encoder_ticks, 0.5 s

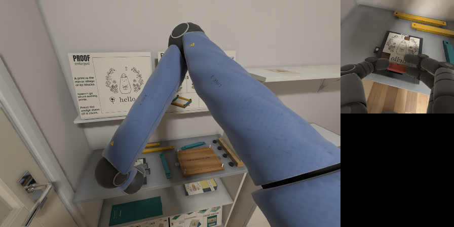R joints 116 0 -127 135 -73 -42 -50, 637 36 63, 71 8 -70, 11 -99 0, 31, tips 0 -27 158, 15 23 158, -15 28 160. Torso joints 596. Base. Head -16 28. Camera 144 -27 640, 85 -24 -47, -27 -96 0
3373,2048,602,3584,1214,1565,1477,31,0,-27,158,15,23,158,-15,28,160,596,0,0,2048,1871,2364

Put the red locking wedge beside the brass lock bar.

3360,2043,593,3578,1214,1551,1477,16,0,-24,157,15,23,158,-15,22,158,596,0,0,2048,1871,2364
